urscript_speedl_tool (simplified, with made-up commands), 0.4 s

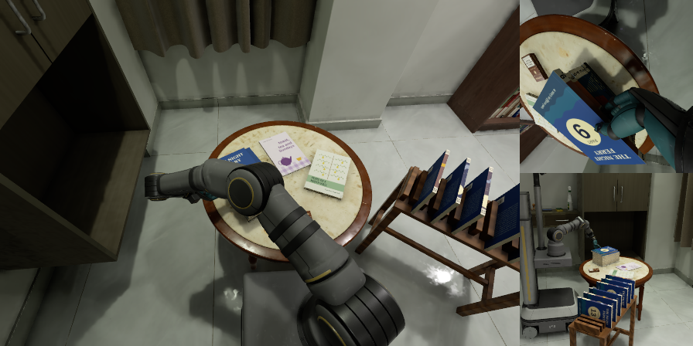R -105 653 443, 83 7 55, -5 100 -4, 6, tips 12 30 104, 20 48 105, 5 48 105. Base. Camera 1233, 0 80 60, 100 0 0

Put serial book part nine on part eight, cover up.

speedl(in_tool([-0.001, 0.006, -0.001, 0.00, 0.00, 0.00]), a=5)
rq_move(233)
set_thumb([-0.003, -0.056, 0.023])
set_index([0.004, 0.023, 0.008])
set_middle([0.002, 0.027, 0.013])
set_base([0.000, 0.000, 0.000])
